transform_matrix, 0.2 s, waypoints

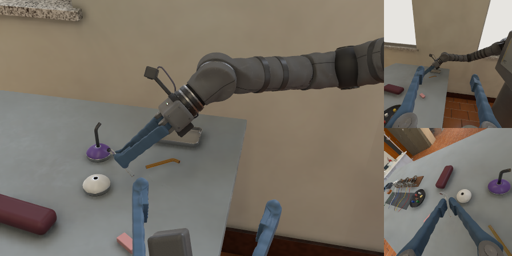R 649 18 96, 50 67 -55, 60 -72 -35, 6. L 344 270 314, 34 -94 -7, -94 -33 -8, 124. Camera 202 572 634, 39 -74 -55, -88 -47 1
right matrix: 0.631 0.596 0.496 0.649 0.158 -0.725 0.671 0.018 0.760 -0.345 -0.551 0.096; gripper: 0.006
left matrix: -0.055 -0.939 0.340 0.344 -0.094 -0.334 -0.938 0.270 0.994 -0.083 -0.070 0.314; gripper: 0.124

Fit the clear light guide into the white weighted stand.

right matrix: 0.449 0.699 0.556 0.673 0.130 -0.667 0.734 0.021 0.884 -0.258 -0.390 0.098
